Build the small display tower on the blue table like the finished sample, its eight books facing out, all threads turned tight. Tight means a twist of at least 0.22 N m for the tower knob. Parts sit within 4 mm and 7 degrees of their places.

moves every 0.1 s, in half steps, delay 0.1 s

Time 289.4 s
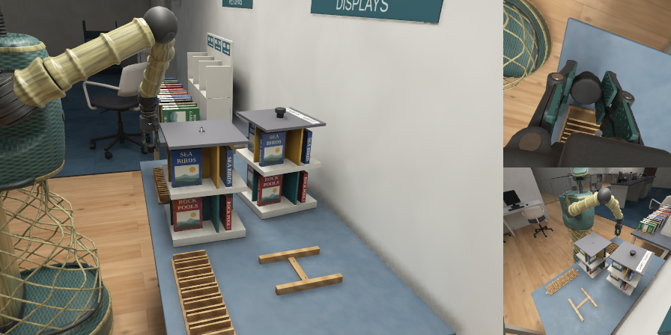C523 R387651675500600501594499534036e422516593

R522388461498484501500e504446410
R530396450500480500500e507454398
R536406436500476500500e510464387
R542416426498472501500e513474380
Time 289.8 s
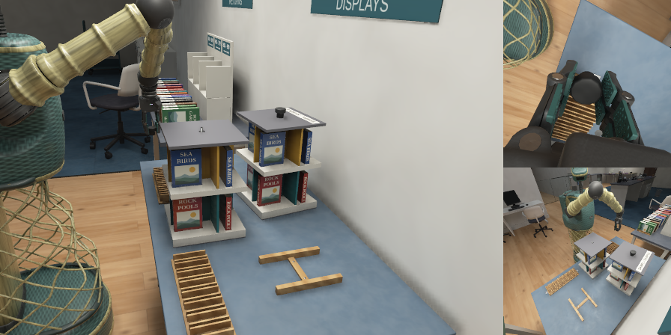C523 R392628666501600501589499545036e423503573

R548428416498468501500e513486374
R552438409498466501500e510494369
R555448404498464501500e507504367
R556454402498464499500e505512366
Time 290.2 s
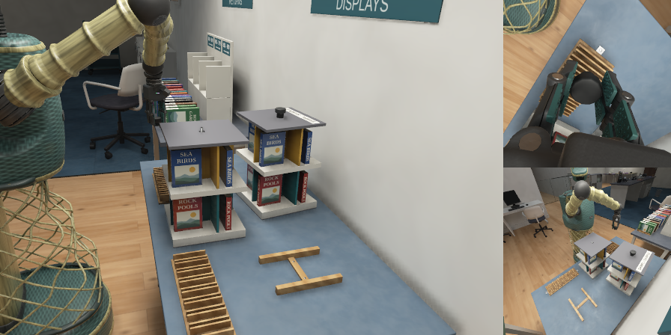C523 R402612647500600501576500565036e425499546

R558456401499462498500
R556458402498462501500
R555458400498462501500e485524371
R556458402498462499500e482532374
